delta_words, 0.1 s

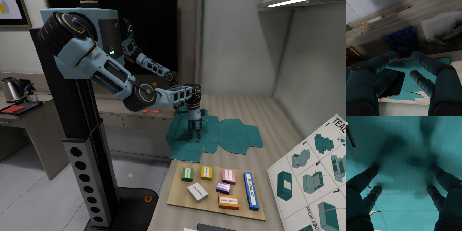R 107 520 819, 12 99 -3, 23 0 97, 80, tips 19 -48 131, 19 48 131, -19 48 131, -19 -48 131. L 50 518 1066, 31 90 -32, 56 10 82, 19, tips 19 18 131, 19 -18 131, -19 -19 131, -19 18 131. Base. Camera 1389, -1 46 89, 100 2 0

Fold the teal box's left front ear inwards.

R left 1 down 10 near 1 tipnear 1 open 10t500499500i500509499m500500500r500500500 L right 16 up 8 near 5 tipnear 1 cw 11 tipleft 4 open 1t500500500i500500500m500501500r500500500 B500500500
